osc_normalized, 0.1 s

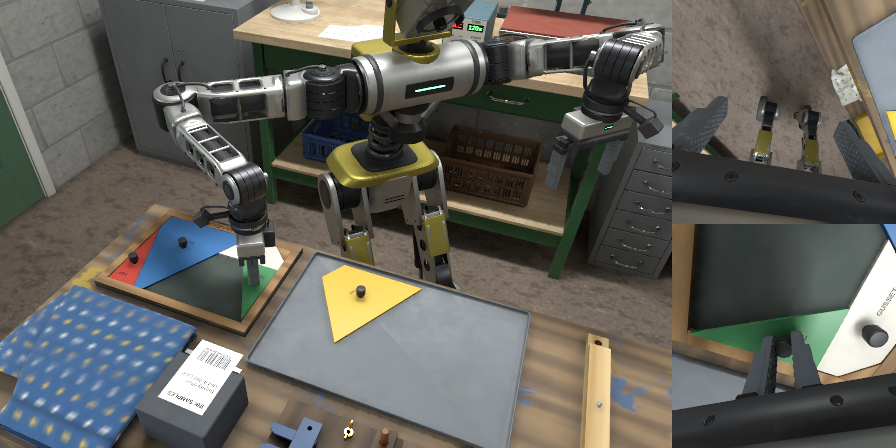R 281 -460 894, 3 -3 -100, -98 22 -4, 16. L 452 113 1091, 0 0 -100, 0 -100 0, 110. Base. Camera 1020 -606 1627, -71 31 -63, 39 92 1

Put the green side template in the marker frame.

[0.006, 0.001, -0.006, 0.011, 0.008, 0.000, 0.86, 0.000, 0.000, 0.000, 0.000, 0.000, 0.000, -1.00, 0.000, 0.000, 0.000]
